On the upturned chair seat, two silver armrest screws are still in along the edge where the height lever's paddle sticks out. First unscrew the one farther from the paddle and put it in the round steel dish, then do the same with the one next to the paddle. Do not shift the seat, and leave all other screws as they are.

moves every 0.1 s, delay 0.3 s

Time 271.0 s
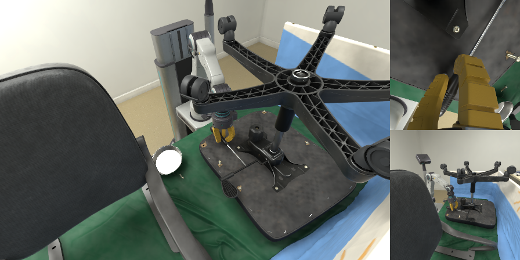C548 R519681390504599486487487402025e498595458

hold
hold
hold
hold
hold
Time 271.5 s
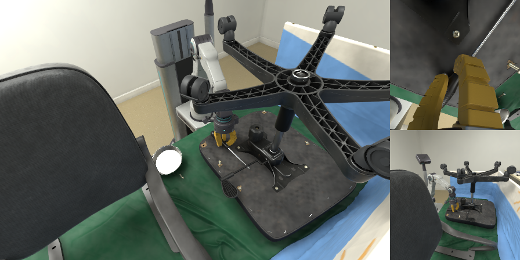C548 R519684388503599490492490401026e500597452

hold
hold
R499491499499500500500
R499481498498500499496
R498472493496502499500
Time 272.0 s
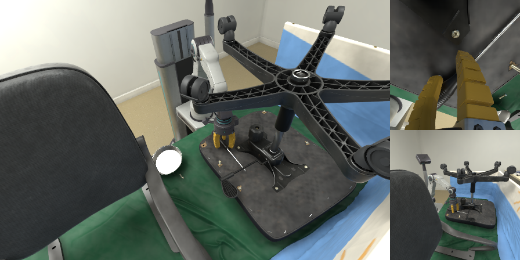C548 R519685388502600493492493401049e500598451

R497469485495506498500
R494477476496510498500
R491489468496513498486
R490497463496514497500
R490500462497513498484
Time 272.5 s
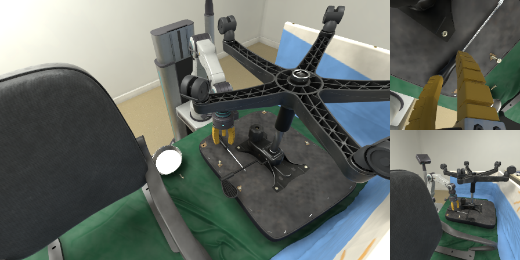C548 R518672384504599486486487402047e499596454

R492505467499510499500
R494510474501507499492
R496512483501504500500
R497511490502502500500
R499506496
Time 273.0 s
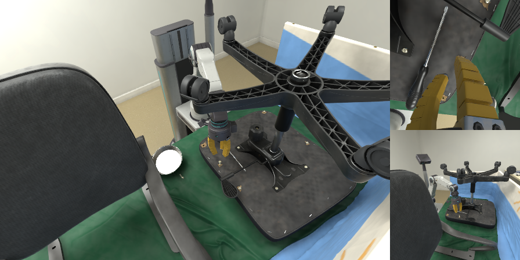C548 R513672367503598482465484408028e499601443

hold
R500500500
hold
hold
R500504499
R500507499
